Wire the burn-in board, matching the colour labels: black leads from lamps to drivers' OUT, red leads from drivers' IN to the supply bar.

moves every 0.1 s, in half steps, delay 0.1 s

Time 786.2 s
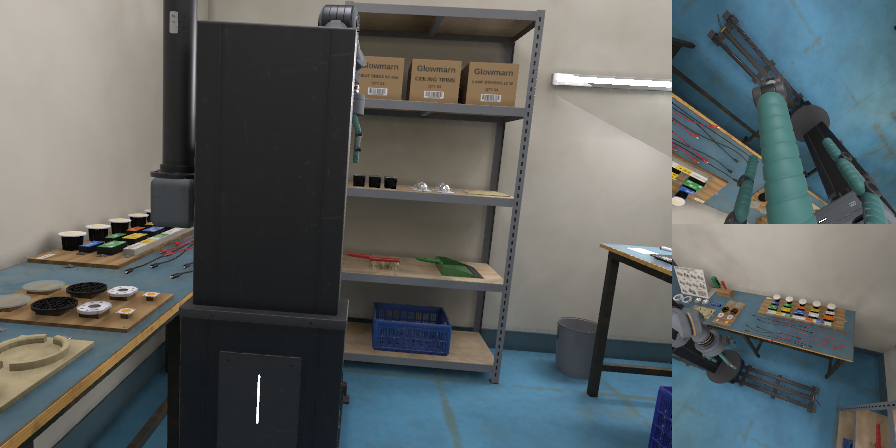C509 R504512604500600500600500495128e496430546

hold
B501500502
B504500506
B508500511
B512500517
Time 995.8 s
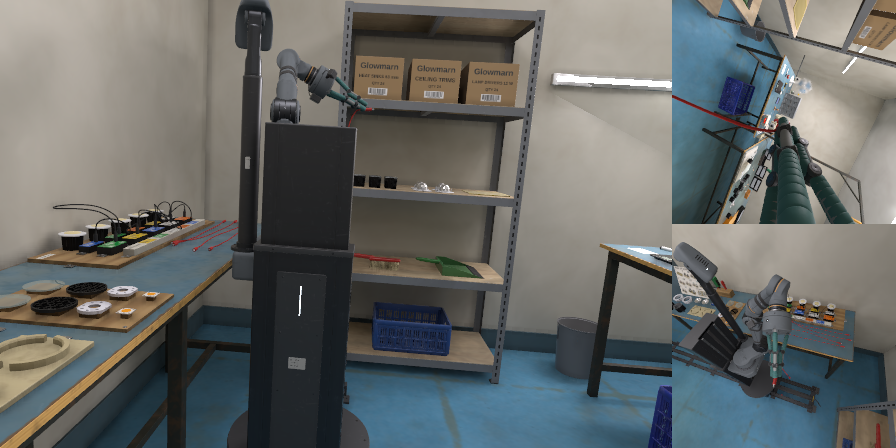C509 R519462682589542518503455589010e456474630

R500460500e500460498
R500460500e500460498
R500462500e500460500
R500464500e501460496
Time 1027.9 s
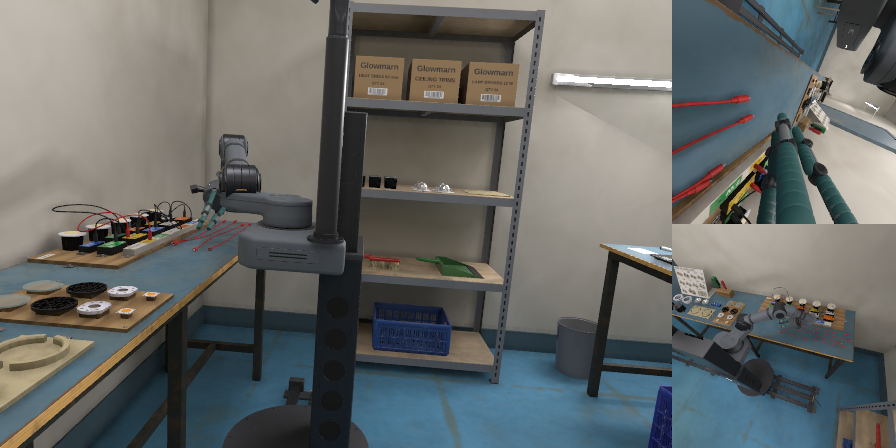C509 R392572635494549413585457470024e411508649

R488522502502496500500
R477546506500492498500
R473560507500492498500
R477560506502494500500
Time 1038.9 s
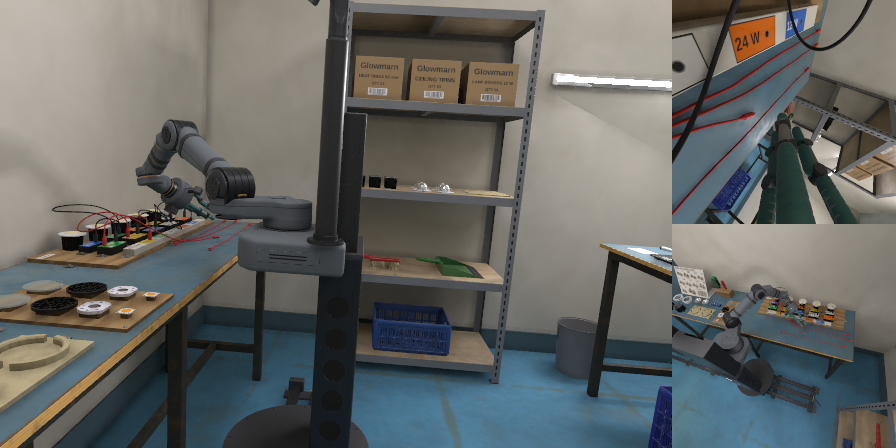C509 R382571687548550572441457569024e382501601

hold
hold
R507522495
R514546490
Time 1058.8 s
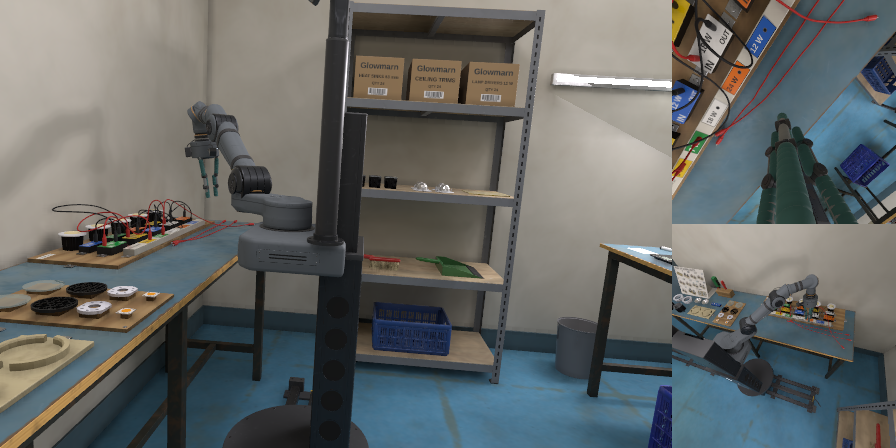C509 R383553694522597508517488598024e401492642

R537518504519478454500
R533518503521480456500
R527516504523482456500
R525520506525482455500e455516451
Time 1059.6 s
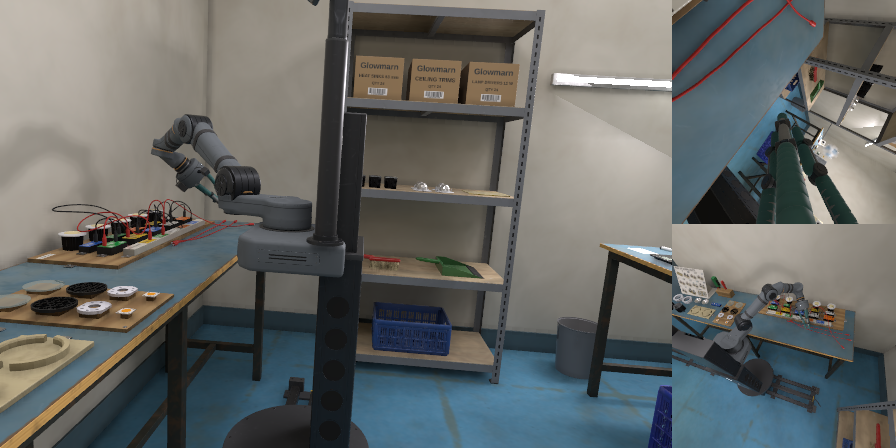C509 R395561696566559546476459588024e385496624

R506510501511492482500
R504506499507496491500
R502504502503498495500
hold
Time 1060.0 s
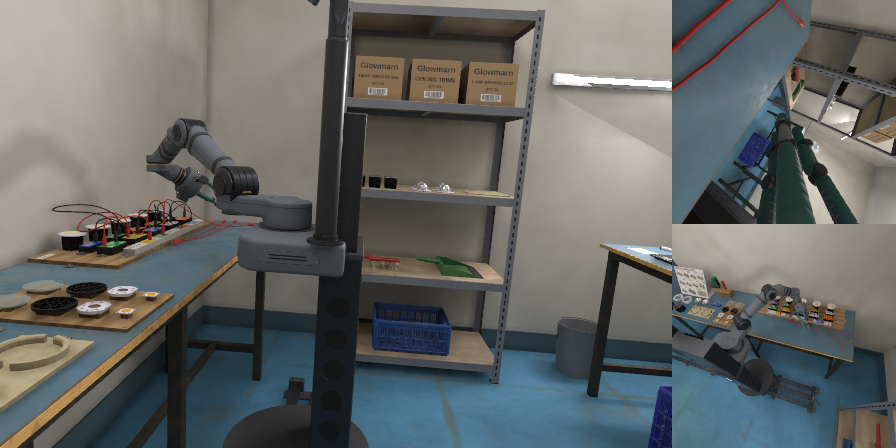C509 R396563696569550552468457584024e383499623

R500500500
hold
B500497500
B500490500
B500478500
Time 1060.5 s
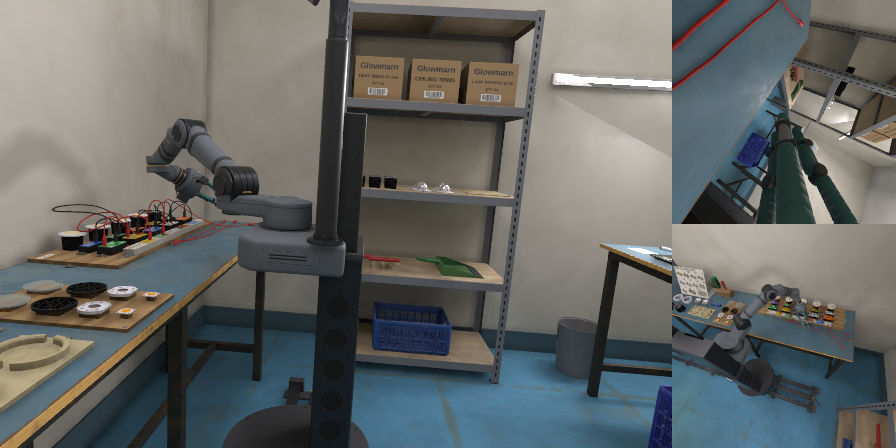C509 R396563697569550552468457584024e383499624

B500467500
B500457499
B499449499
B499442500
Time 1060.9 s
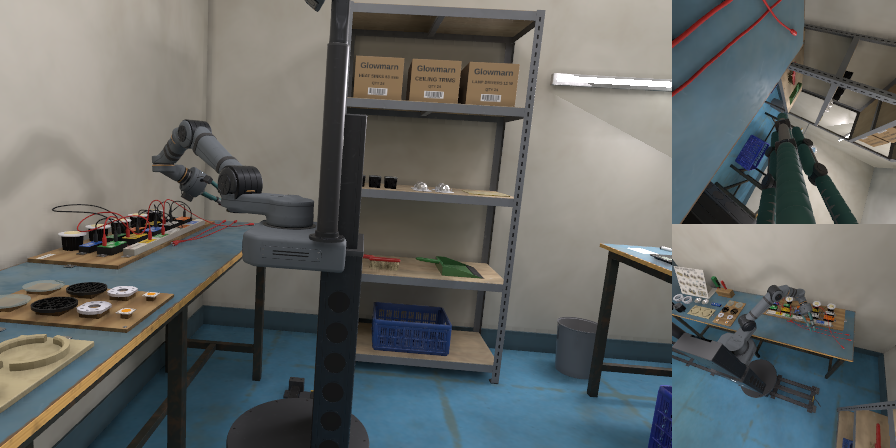C509 R397563713569550552468457584024e384499642

B501438500
B501436499
B499436499
B499439500
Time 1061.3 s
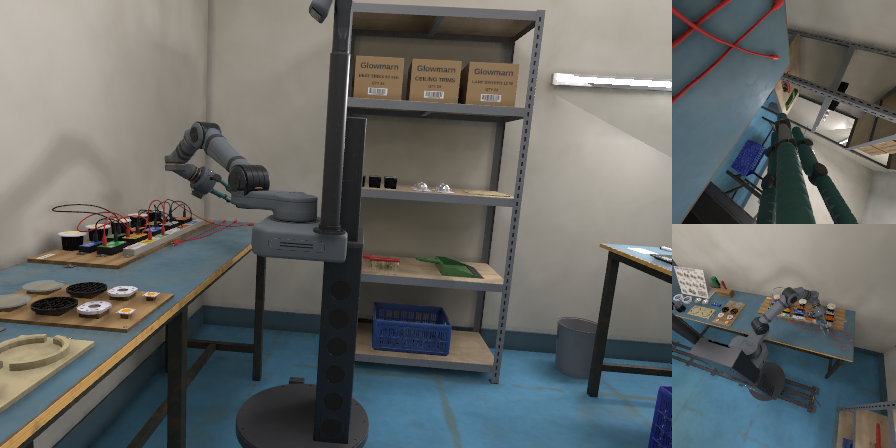C509 R398563737570550552468457584024e385499664

B501442500
B501448499
B500455499
B500465500
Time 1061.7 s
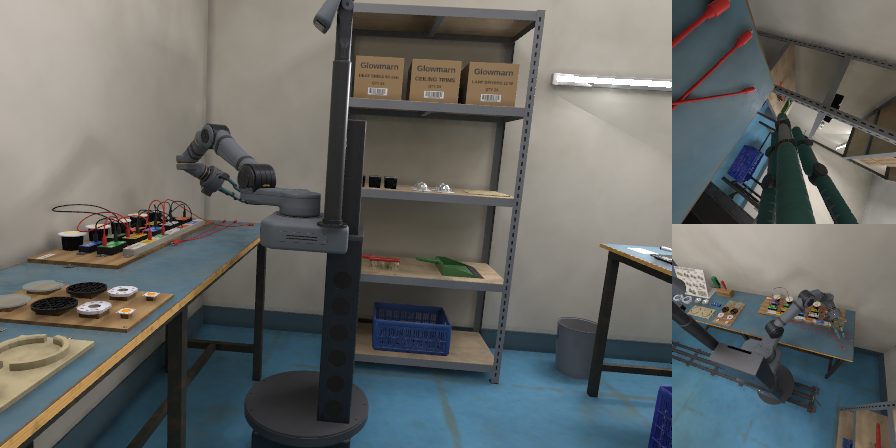C509 R400563763570550552468457585024e387499689

B500476500
B500486500
hold
hold
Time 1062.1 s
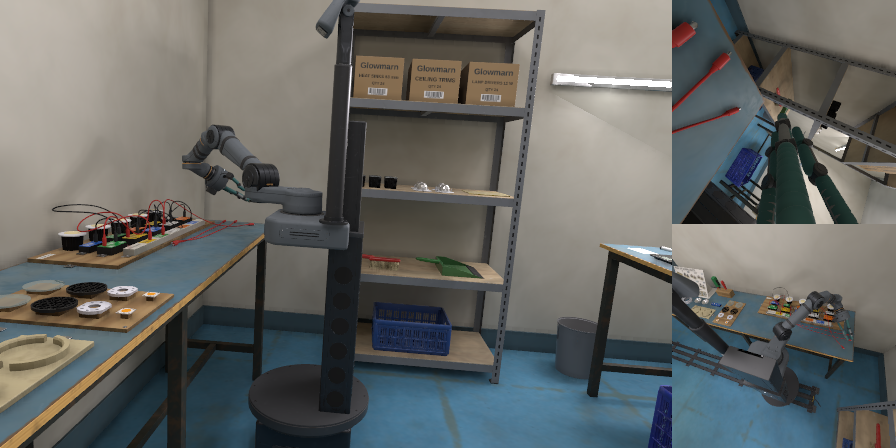C509 R401563775570550551469457585024e388499702

hold
hold
hold
hold
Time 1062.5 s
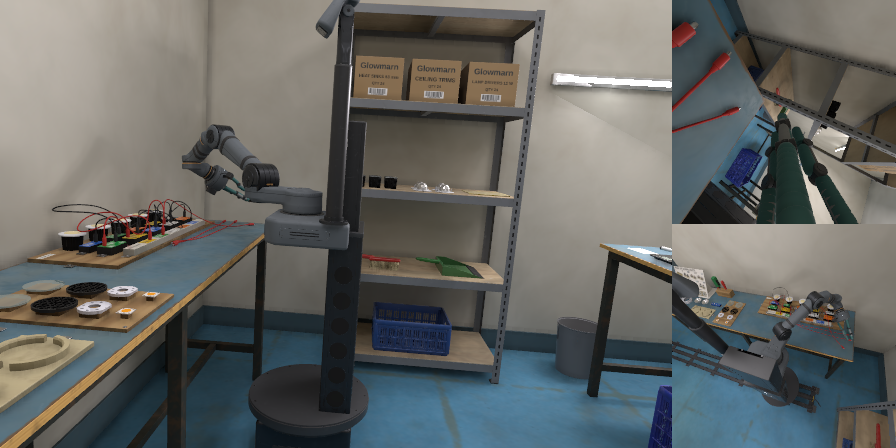C509 R401563775570550552468457584024e388499701

hold
R504536489500492500500
R509574478500486500500
R507590470500484500500
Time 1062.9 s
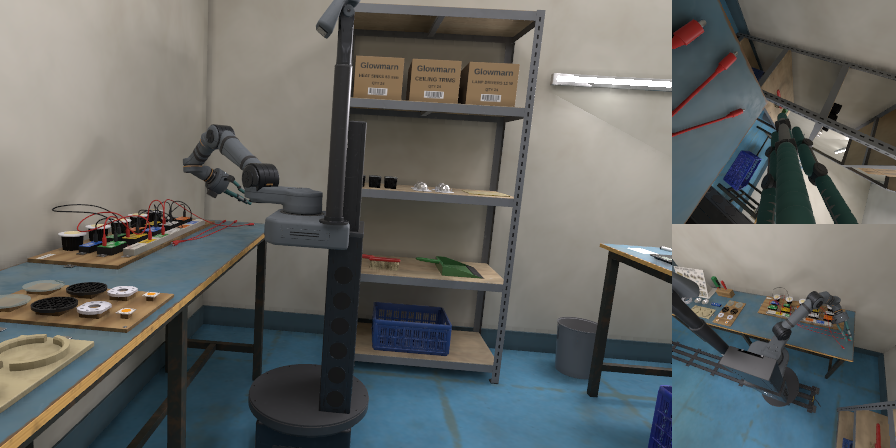C509 R402568774568550554465457583024e388499700

R506590473498484502500
R507576481498488502500
R504556489
R499536496
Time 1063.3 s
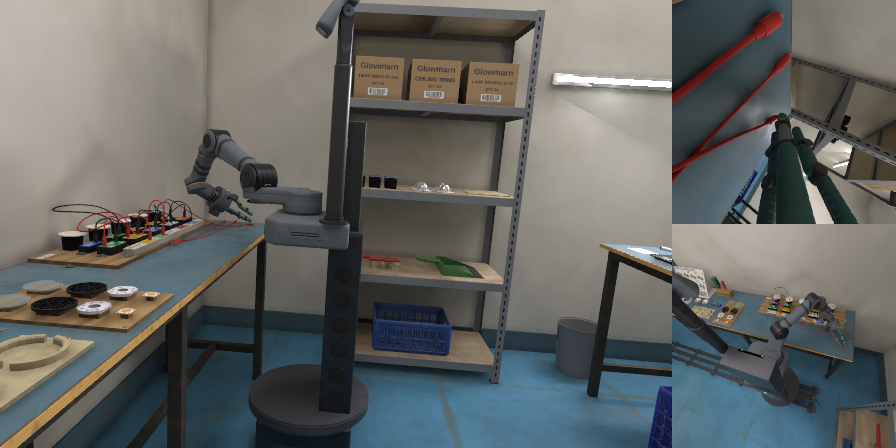C509 R404586769562550561457456579024e386503698

R498522500
hold
R500508502498498500500
hold
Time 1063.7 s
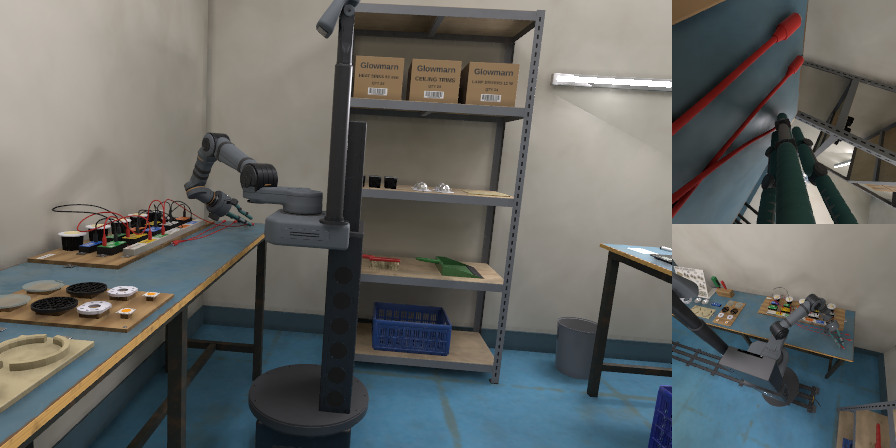C509 R403589768562550561457456579023e385506698

hold
R500508502498500500490
R500508502498500500490
R500508502498500502490
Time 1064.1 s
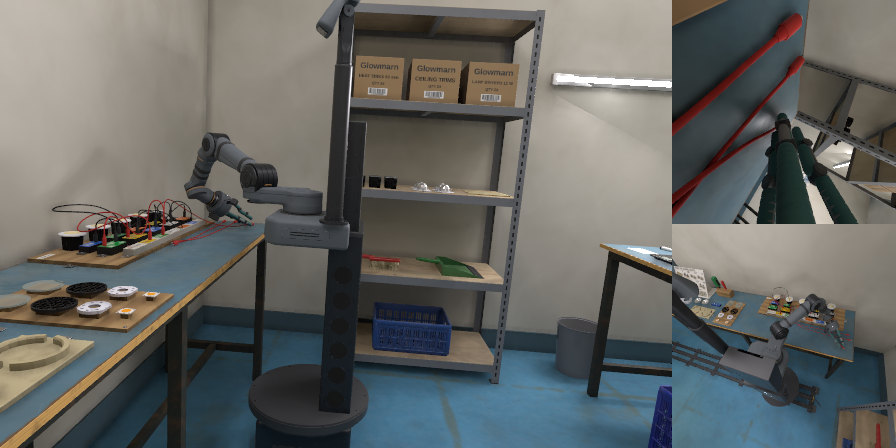C509 R403589768562550561457457579019e384507699

R500506502500500502481
hold
hold
hold
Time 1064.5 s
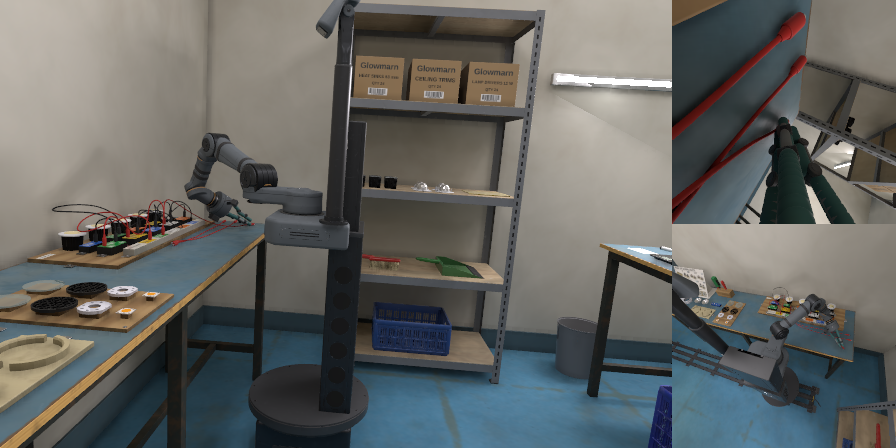C509 R404590768562550561457456579010e385507699

hold
R498488498496500503500
R496464488493500507500
R493438469486500512500
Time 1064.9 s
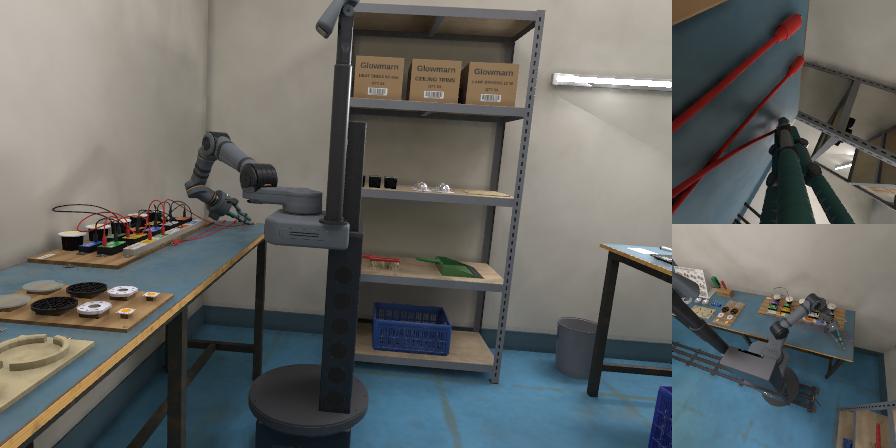C509 R403587767560553560458457580009e386502697

R489418447479502520500
R484414426472504527500
R479424410469506531500
R475434399467506534500
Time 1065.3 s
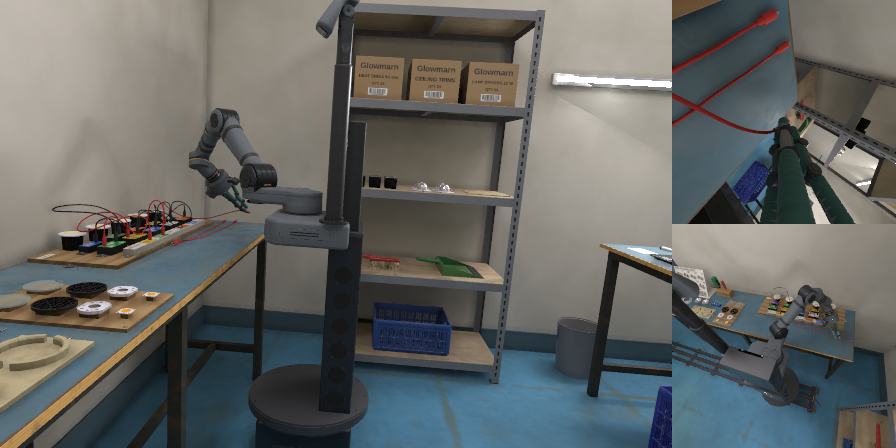C509 R399569752548574547467466588009e398479685

R470444391465506534500
R466450390465506534500
R461456389465506534500
R455462386463506536500
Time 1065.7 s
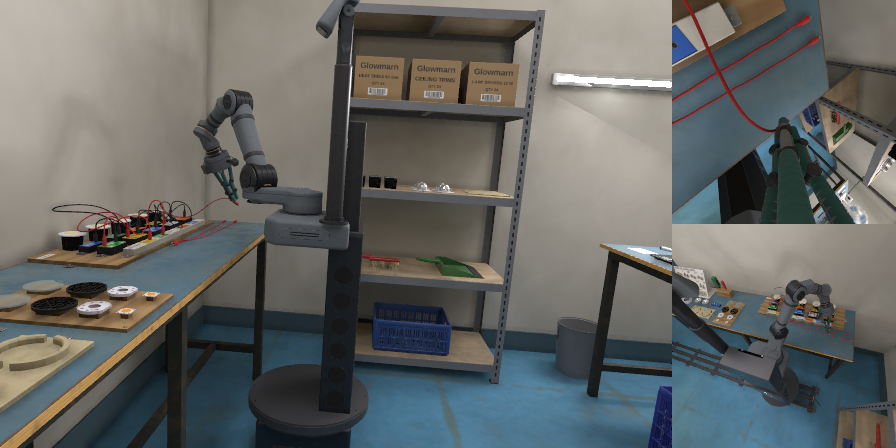C509 R393559731530591528476478595009e409469675

R449470387463504536500
R443476388464504538500
R437484387464506538500
R429494390464506540500
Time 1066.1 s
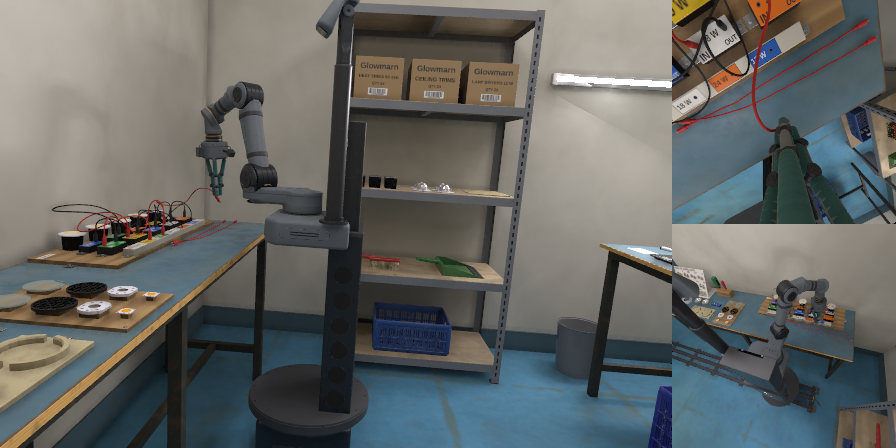C509 R380552704500600500484500599009e421462664

R422506395464504540500e513496480
R422526405466504540500e498502490
R423552415470504537500
R437566435477504530500
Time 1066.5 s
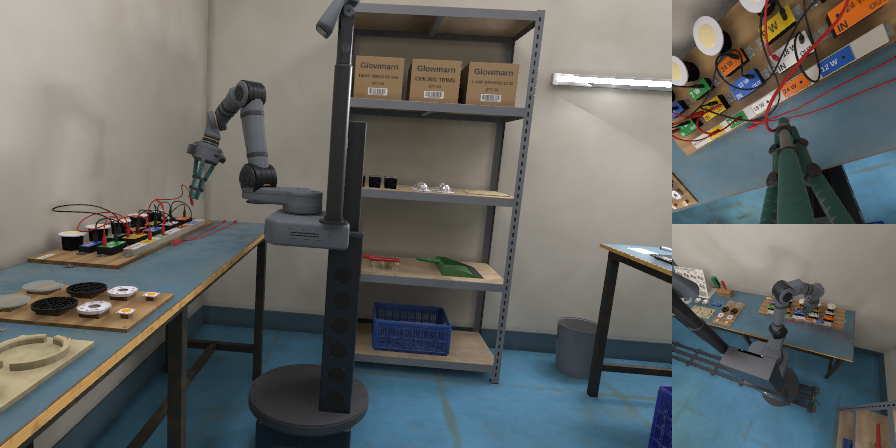C509 R365556685474594479484517597009e422462661

R457570458484502523500
R476562478490502516500
R486548488493502509500
R493530493
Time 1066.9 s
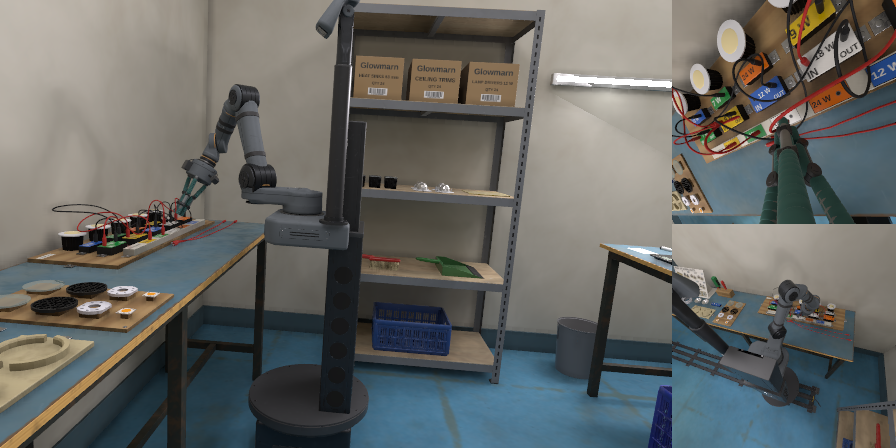C509 R356571676460586469483526595009e415466668

R498514498
hold
hold
hold
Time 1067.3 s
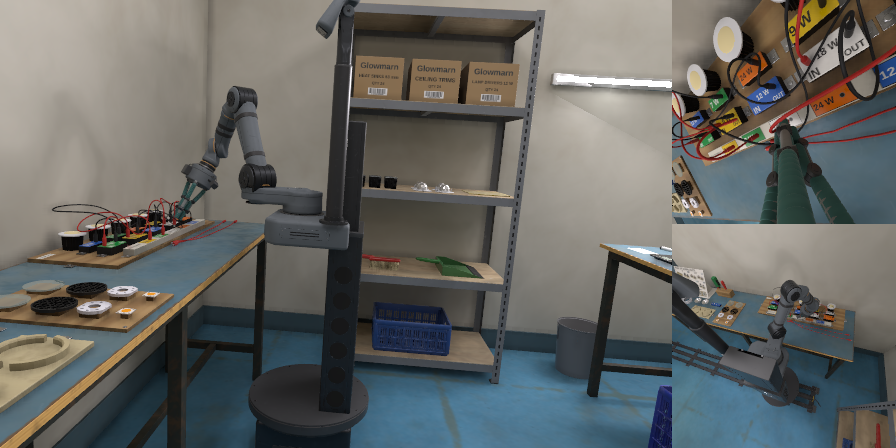C509 R356573676459586469483526595009e414466669

hold
hold
R506506501
R508510501498500500500
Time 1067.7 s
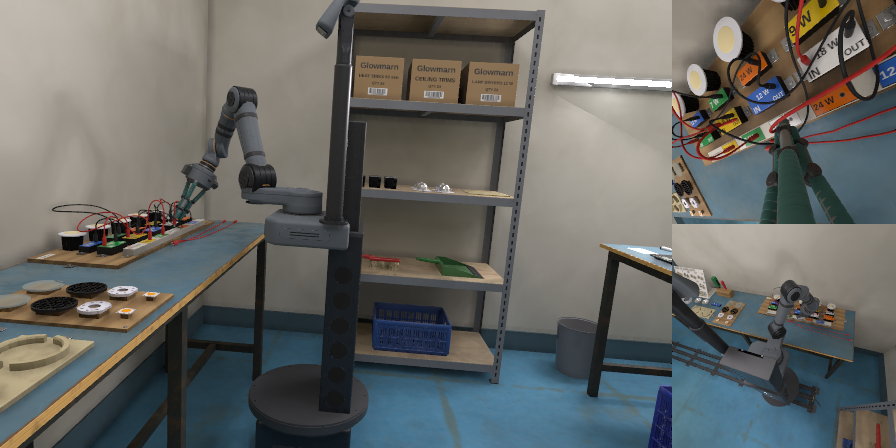C509 R357573676460586469483526595009e414466669

R504510501
R496510501
R492510501
R492510499
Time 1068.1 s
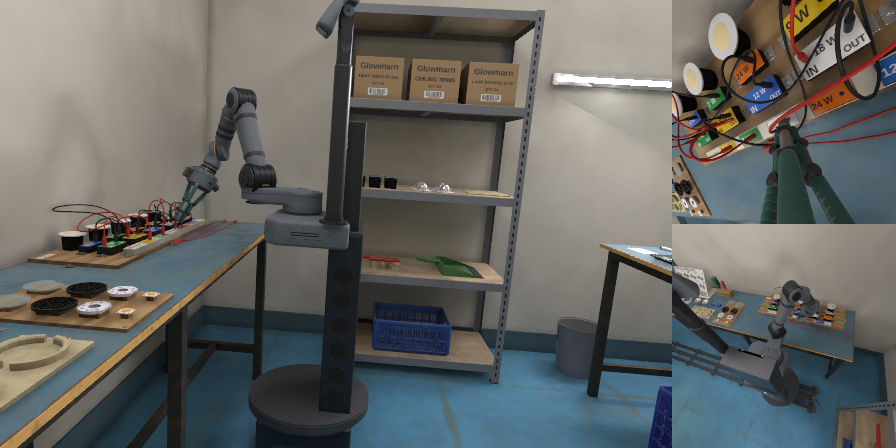C509 R356576676459586468483527595009e412468671

R498510500
R502510500
hold
hold
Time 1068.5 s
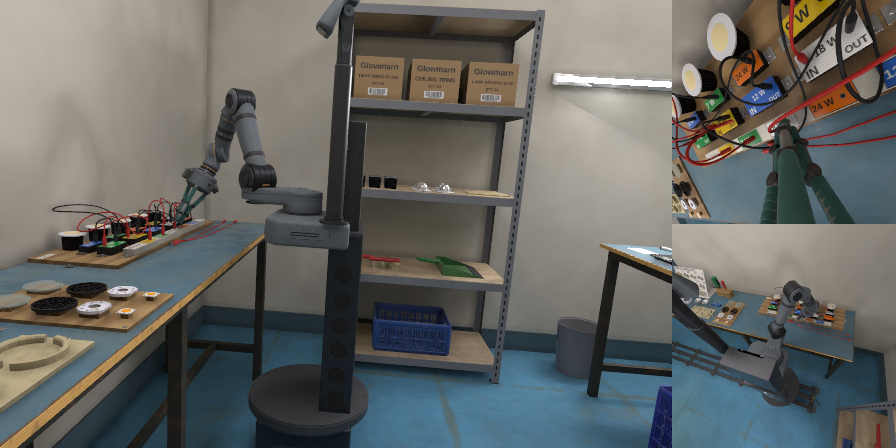C509 R356577676459585468483527595009e412468672

R502522500
R502534498
R502532498
hold
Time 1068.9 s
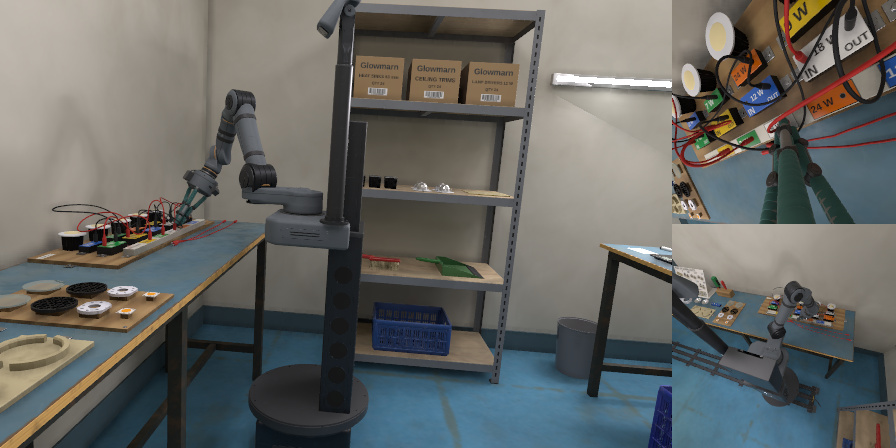C509 R356578676457584468483528595010e411469674

R497514496
R497500496
R497496496
hold
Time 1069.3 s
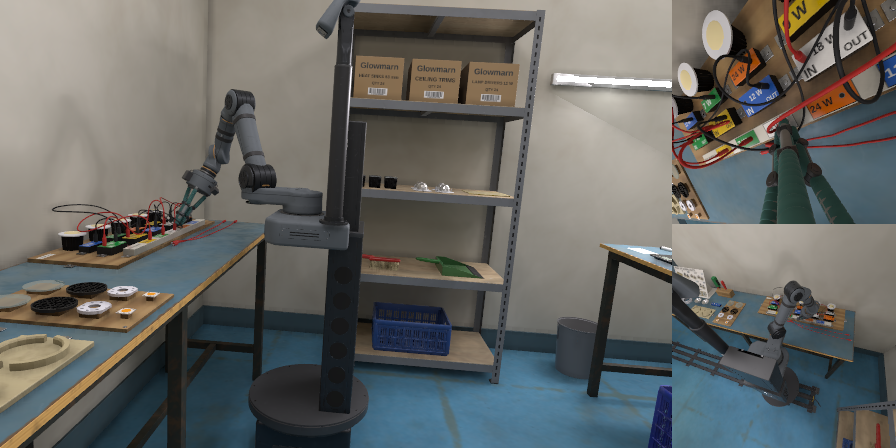C509 R356578676460586469483527595009e411469672

hold
R500500500500500500500
hold
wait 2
R500500500500500500514
